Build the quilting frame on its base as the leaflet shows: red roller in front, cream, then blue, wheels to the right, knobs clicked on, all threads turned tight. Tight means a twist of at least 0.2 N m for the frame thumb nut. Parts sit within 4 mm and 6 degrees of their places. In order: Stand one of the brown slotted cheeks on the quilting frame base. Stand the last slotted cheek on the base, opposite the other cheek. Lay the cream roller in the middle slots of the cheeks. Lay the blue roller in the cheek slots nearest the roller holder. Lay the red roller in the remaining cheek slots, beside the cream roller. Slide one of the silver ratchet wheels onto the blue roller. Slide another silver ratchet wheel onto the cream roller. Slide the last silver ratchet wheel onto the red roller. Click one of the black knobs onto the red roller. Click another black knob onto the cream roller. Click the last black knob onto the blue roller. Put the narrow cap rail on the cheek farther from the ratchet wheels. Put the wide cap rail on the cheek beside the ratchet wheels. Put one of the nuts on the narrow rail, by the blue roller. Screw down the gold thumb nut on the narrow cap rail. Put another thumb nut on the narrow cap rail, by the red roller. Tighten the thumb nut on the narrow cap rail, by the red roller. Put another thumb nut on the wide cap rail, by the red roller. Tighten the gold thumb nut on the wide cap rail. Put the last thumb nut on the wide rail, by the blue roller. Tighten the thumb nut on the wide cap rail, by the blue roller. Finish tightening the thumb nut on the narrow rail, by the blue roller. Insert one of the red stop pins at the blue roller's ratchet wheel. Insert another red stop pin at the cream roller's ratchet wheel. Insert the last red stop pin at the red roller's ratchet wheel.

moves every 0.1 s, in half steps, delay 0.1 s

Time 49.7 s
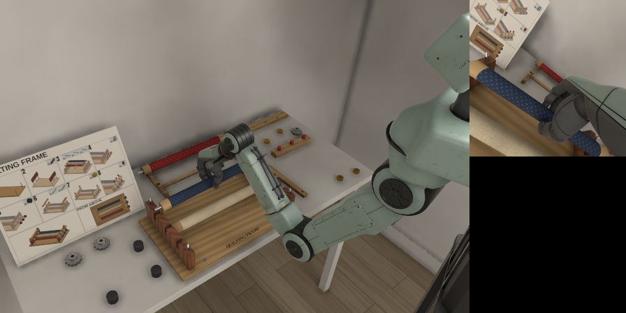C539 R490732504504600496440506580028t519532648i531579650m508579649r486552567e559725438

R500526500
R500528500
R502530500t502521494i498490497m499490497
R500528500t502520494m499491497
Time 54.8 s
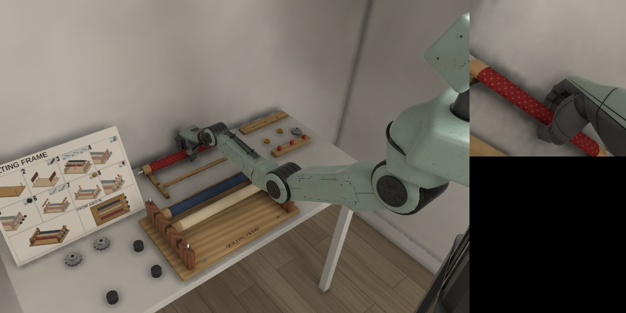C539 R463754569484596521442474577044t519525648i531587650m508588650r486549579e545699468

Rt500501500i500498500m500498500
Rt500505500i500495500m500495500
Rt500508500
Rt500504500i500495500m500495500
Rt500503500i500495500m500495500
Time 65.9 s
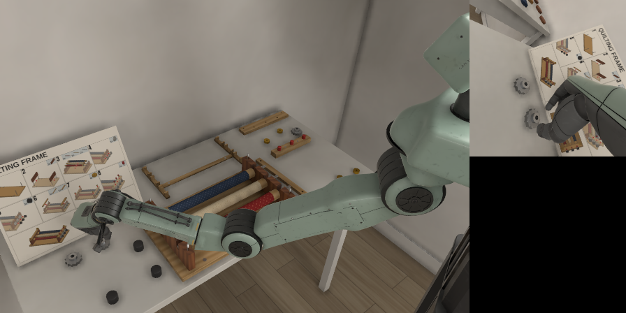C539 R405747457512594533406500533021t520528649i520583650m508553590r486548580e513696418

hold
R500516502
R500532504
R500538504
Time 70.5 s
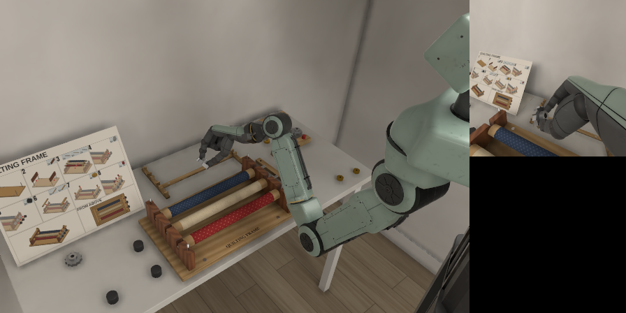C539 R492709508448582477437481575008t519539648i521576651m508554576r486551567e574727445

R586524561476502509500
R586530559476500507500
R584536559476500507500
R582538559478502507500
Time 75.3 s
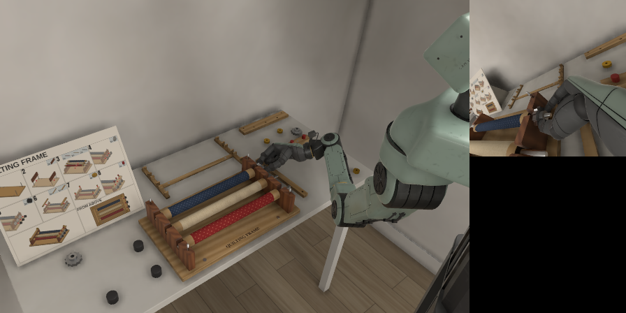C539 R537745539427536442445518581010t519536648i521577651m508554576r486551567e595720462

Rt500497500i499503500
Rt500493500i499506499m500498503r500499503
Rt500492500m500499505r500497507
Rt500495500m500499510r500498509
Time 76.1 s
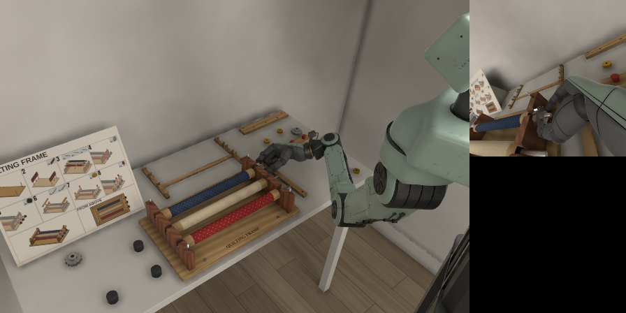C539 R537745539427536442445518581021t519528648i520584650m508552587r487548578e595720462

R533496523r500500501
R541484531504494496500
R537468529510488490500
R512456506518482485500
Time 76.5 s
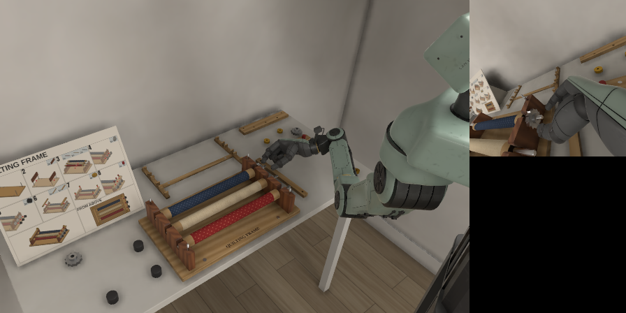C539 R544743544429539441443517580021t519528648i520584650m508552589r486548579e598715467

R485452476524480485500
R456456451524482489500
R440464436520486493500
R432470428520486495500
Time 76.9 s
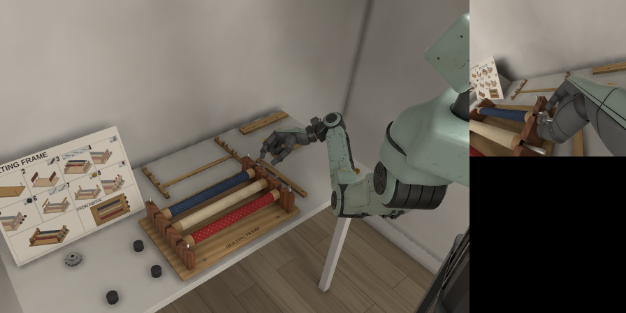C539 R540734538441555441434510574021t519528648i520584650m508552589r486548579e595715467

R429468426520484495500
R427468426520484495500
R425468426522486495500
R423470427522486495500
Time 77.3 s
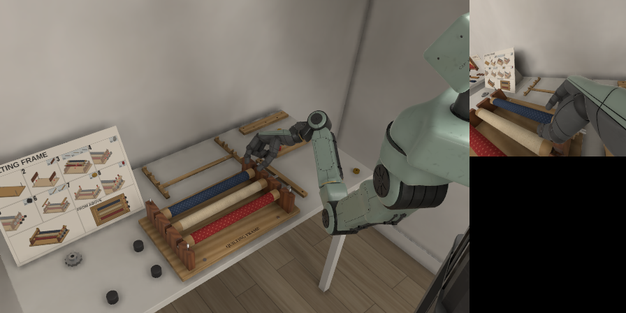C539 R524727522450567445427501568021t519528648i520584650m508552589r486548579e588723457

R421474427520484495500
R420480429522484493500
R418484431522484493500
R416486433522484495500
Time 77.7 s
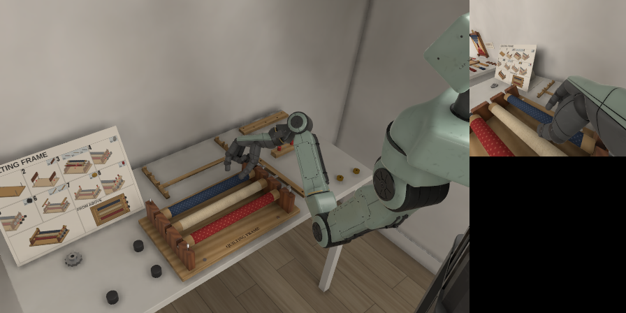C539 R507722506460579453419494559021t519528648i520584650m508552589r486548579e580726449

R414492435524482495500
R412498439526480497500
R408500441526480497500
R408504443526480497500
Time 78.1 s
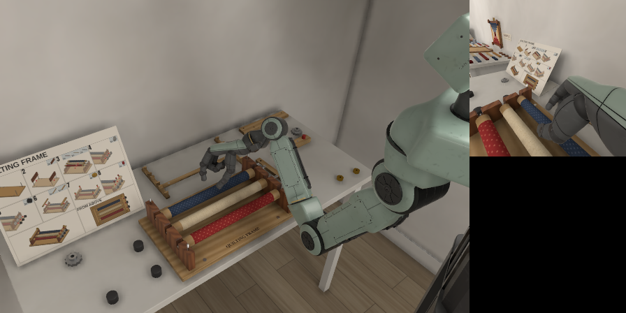C539 R488721492469588464411488545021t519528648i520584650m508552589r486548579e571727444

R408510445528480497500
R406514447528480497500
R404516451526480497500
R406520453526480497500
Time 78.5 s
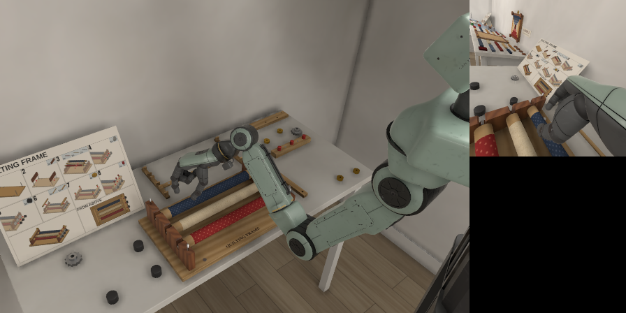C539 R468724481477595479405483527021t519528648i520584650m508552589r486548579e561726439

R406522453526480497500
R406520453528480499500
R406520453528480499500
R406522453526480497500
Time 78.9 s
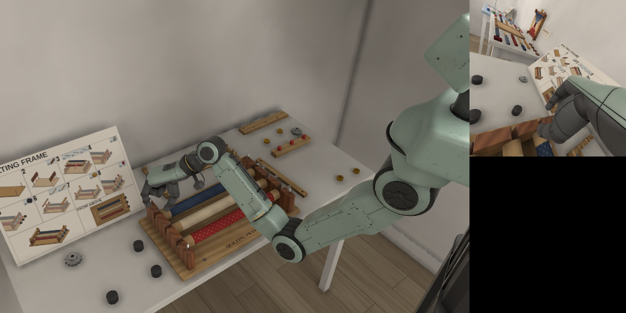C539 R445729469483598497402483506021t519528648i520584650m508552589r486548579e547721434

R404522453526482497500
R404522453528482499500
R406522453528480499500
R408522453526480499500
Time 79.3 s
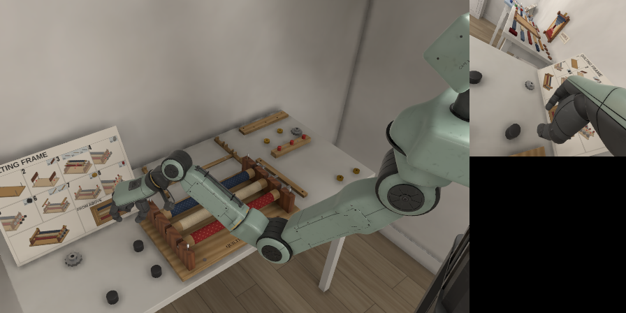C539 R426734460485598513402486490021t519528648i520584650m508552589r486548579e538717430

R406522453526480497500
R406522453528480497500
R408522455528480499500
R417520459524482499500
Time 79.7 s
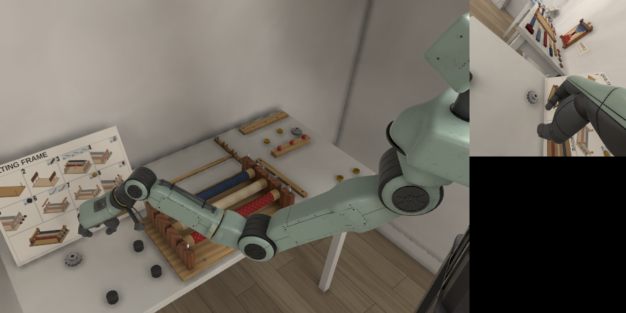C539 R406739450485594530404493472021t519528648i520584650m508552589r486549579e524708424

R429518464520484499500
R439518470518486501500
R455528480516488503500
R474532489512488504500
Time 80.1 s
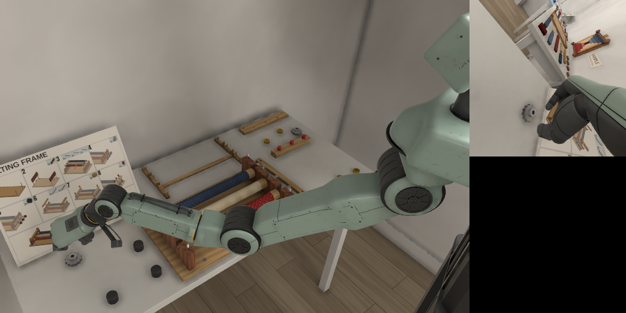C539 R390743443481589542408499461021t519528648i520584650m508552589r486549579e512696419

R490522496506492504500
R498508502502498502500
hold
hold
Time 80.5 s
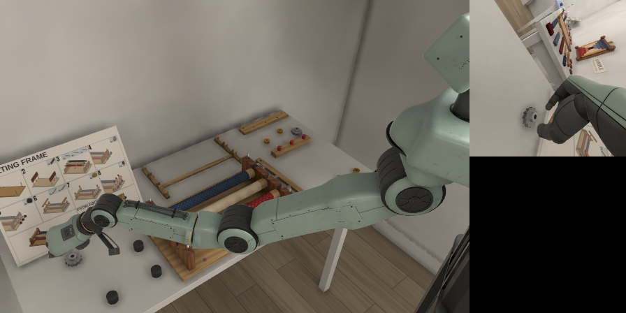C539 R388747442478586545410500457021t519528648i520584650m508552589r486549579e510693418

hold
hold
R500500502
R500500502
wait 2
R500516500
R500532502
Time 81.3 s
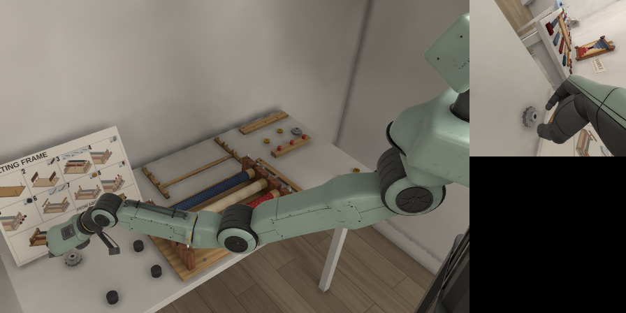C539 R388747442478586545410500457021t519528648i520584650m508552589r486549579e510693418

R500538502
R500534502
R500520500
R500506500
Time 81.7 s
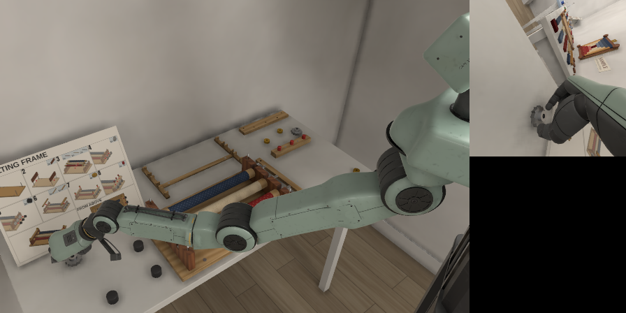C539 R388755443479587545410501457021t519528648i520584650m508552589r486549579e509691419

hold
hold
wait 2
R500500498
hold
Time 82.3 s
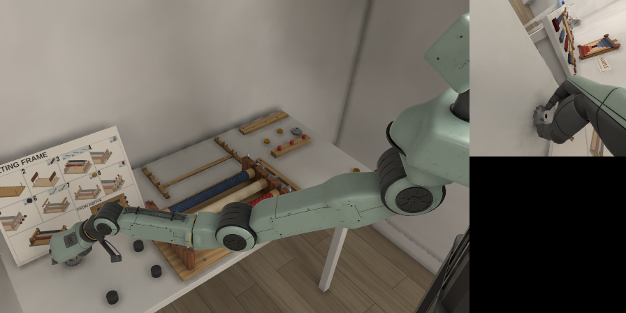C539 R388755442478586545410500457021t519528648i520584650m508552589r486548579e509691419

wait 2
Rt500503500i500497500
Rt500505500i500496500
Ri500496500
Rt500504500i500496500
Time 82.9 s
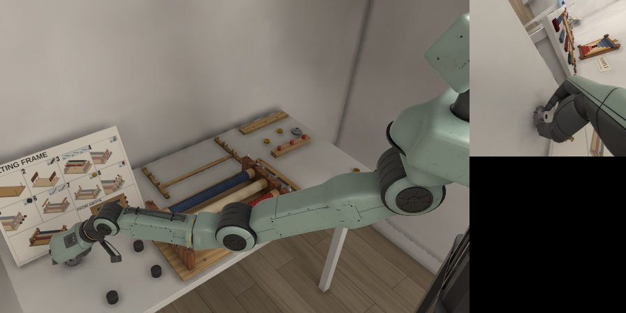C539 R388755442478586545410500457015t519532649i520581650m508552589r486548579e509691419

Rt500504500i500501500
Rt500504500i500501500
Rt500504500
R500500500t501504500
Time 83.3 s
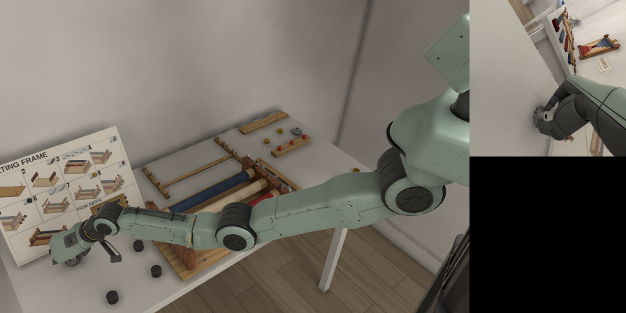C539 R388755442478586545410500457012t519536649i520581650m508552589r486548579e509691419

Rt501502500i500497500
Rt501505498i501493498m500500498r500500498
Rt501506498i501492498m500500496r500500496
Rt501507498i501492498
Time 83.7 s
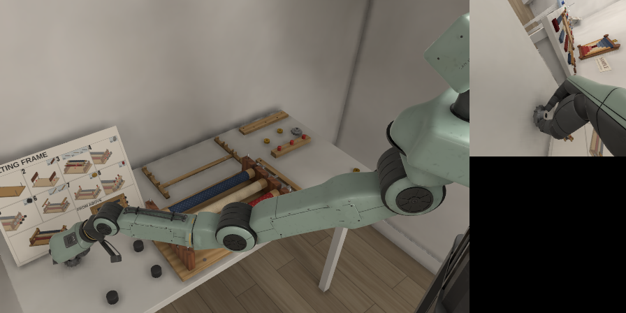C539 R388755442478586545410500457008t520538648i521578649m508552587r486549578e509691419

R500490500498500500500m500500496r500500496
R502470500494502496500m500500496r500500497
R508450500488504492500i501494499m500500496r500500497
R520440497478508489500t501507499i501493499m500500496r500501497
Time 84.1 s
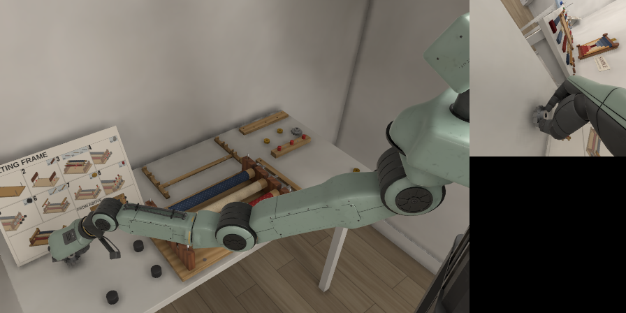C539 R388751442480588543409500458008t520538648i521578649m508552583r487549574e510691419

R536444493469510485500t500509498i501491498m500500496r500501497
R548446488467510483500t501510497i502489497r500501497
R556450486467510481500t501512496i502488496m500500497r500501497
R556452486467510481500t501514496i502486496m500501497
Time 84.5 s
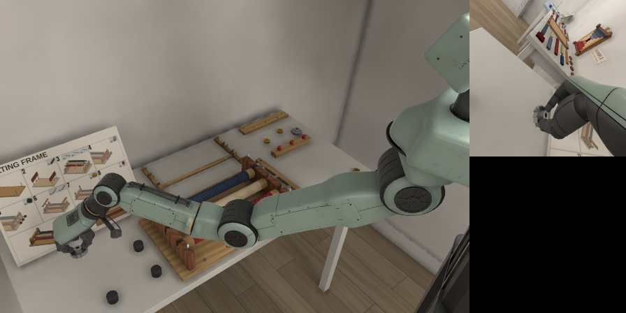C539 R399738439494598521407502464007t519539648i521578650m509553578r486550569e511693423

R550458488469508483500t501515495i502484495r500501498
R542466491475508485500m500501499r500502499
R528476493484506489500t502515495
R512490498492502494500
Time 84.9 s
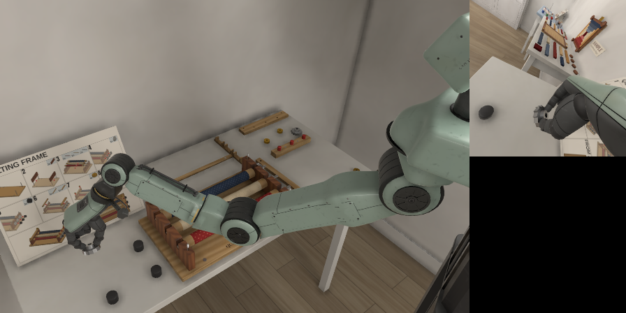C539 R408731436504600504405505469007t519540648i521578650m509554576r486552568e513694426

Rt502512497i502486496
Rt502507499i501491498r500500499
Rt502505499i501493498
B500500498
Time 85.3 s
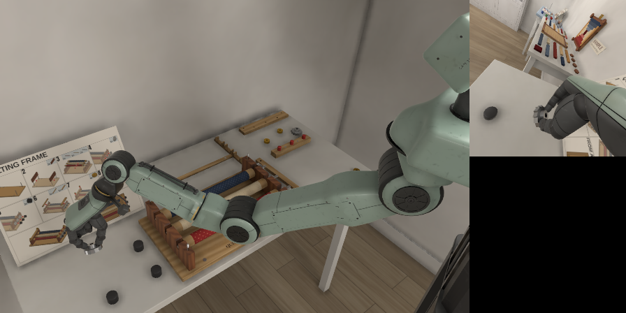C539 R409730436505600502405506469007t519539648i521578650m509554576r486552567e513693426

B500500494
B500500488
B500500481
B500500474
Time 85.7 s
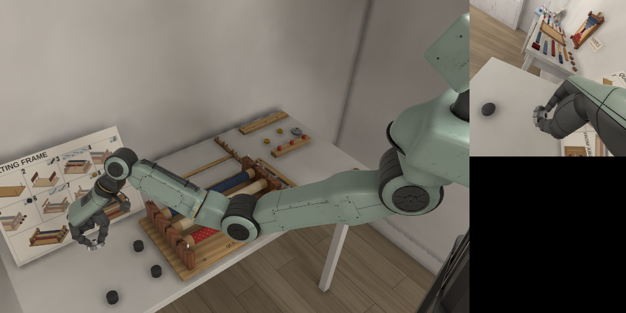C539 R410730441506600502404506471008t520539648i521578649m509554576r486552567e513693428

R502498504 B500500467
B500500462
B500500457
B500500452
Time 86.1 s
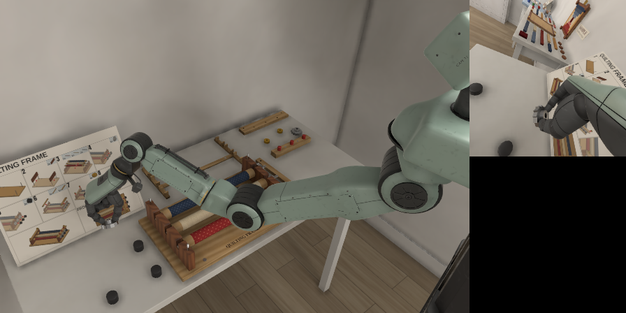C539 R416730462506600501402506482008t520539648i521578649m509554576r486552567e517693438

B500500447
R502500502 B500500444
B500500441
B500500437
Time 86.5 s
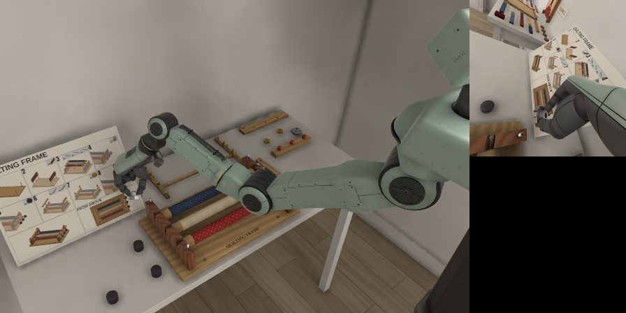C539 R433730497506600500400506500008t520539648i521578649m509554576r486552567e528693456

B500500434
B500500434
B500500433
B500500432
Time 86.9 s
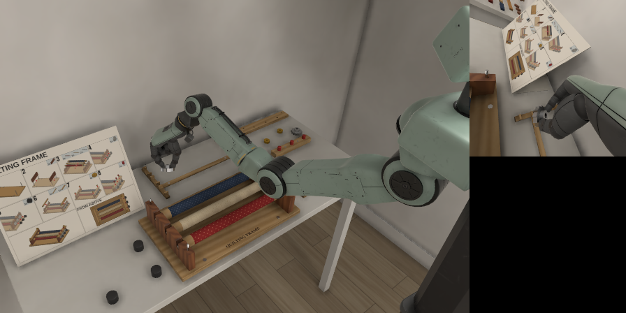C539 R454730527506600499402506518008t520539648i521578649m509554576r486552567e539693467

B500500432
B500500433
B500500435
B500500438
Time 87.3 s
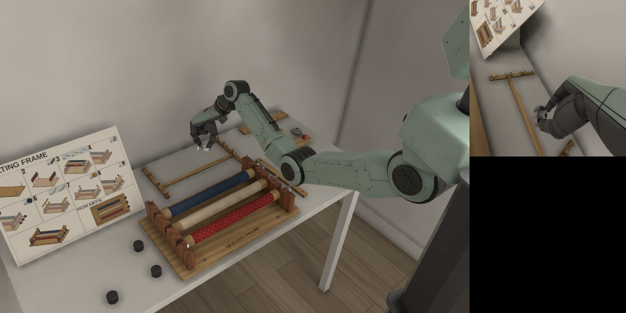C539 R486730557505600498408506538008t520539648i521578649m509554576r486552567e556693481

Rt500506499 B500500441
B500500444
B500500448
B500500452
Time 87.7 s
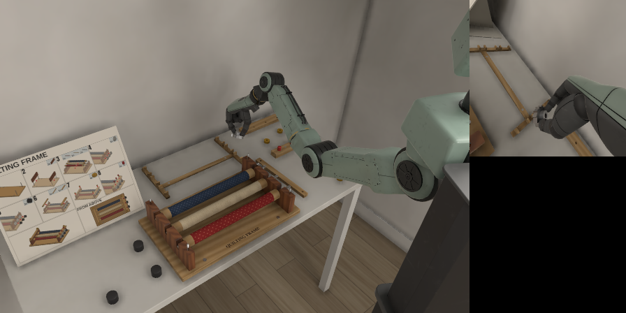C539 R517730576505600497416506554008t519538649i521577649m509554576r486552567e573693489

B500500457
B500500463
R498500498 B500500469
B500500475
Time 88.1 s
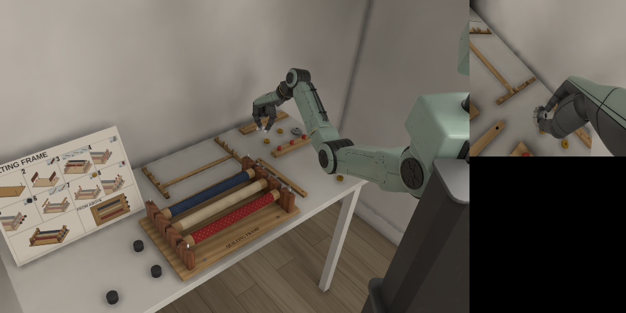C539 R541730587504600496424506564008t519538649i521577649m509554576r486552567e587693493

R498498500 B500500481
R498498500 B500500487
R496500500 B500500494
hold
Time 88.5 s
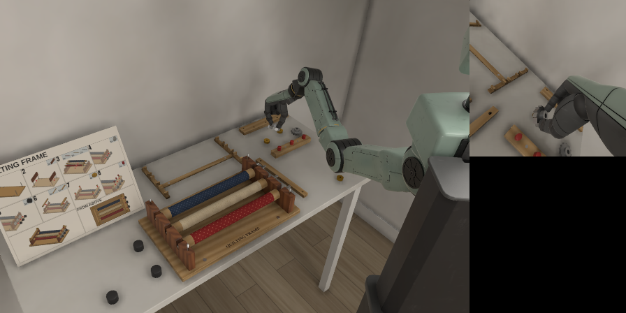C539 R551730590504600496427506568008t519538649i521577649m509554576r486552567e593693494

hold
hold
hold
R505502484494502506500
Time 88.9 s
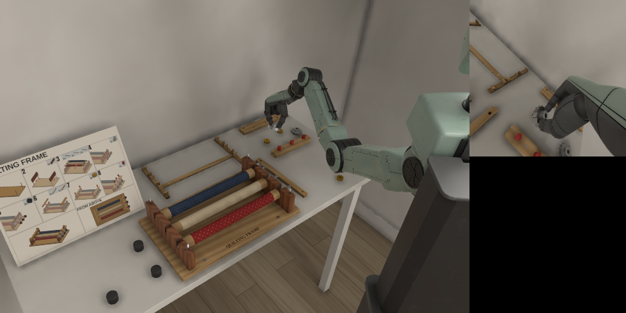C539 R551730590504600496427506568008t519538649i521577649m509554576r486552567e593693494

R513504466486504512500
R520508451481506517500t501508498r500500501
R522510443477508519500t501510497i501491498
R524512437475510521500t501512496i502489497
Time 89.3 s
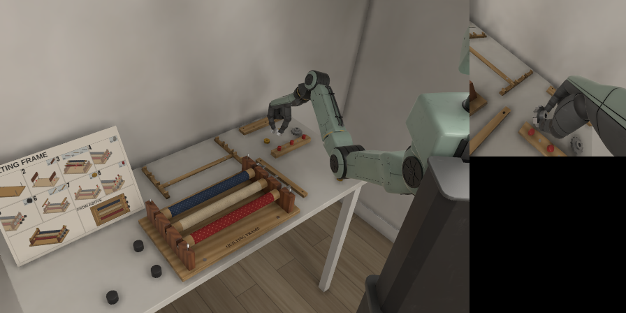C539 R554732580492598484429506571008t519539649i521578649m509554576r486552567e598700490

R524512435473510523500t501513496i502487497
R526512433473508523500t501514496i502485496
R526512433473508523500t502515495i503483495
R524514433471510523500
